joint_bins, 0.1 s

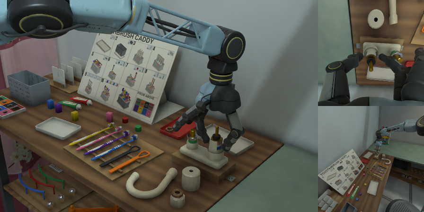R joints 39 68 50 66 129 -68 75, 879 -229 107, -1 -1 -100, -42 91 0, 44, tips 0 -35 176, 30 120 161, 0 33 178, -30 120 161. Torso joints 550. Camera 347 -1058 683, 36 83 -44, 92 -40 0

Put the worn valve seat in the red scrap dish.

128 128 128 128 128 128 128 75 128 128 128 128 128 128 128 128 128 128 129 127 128
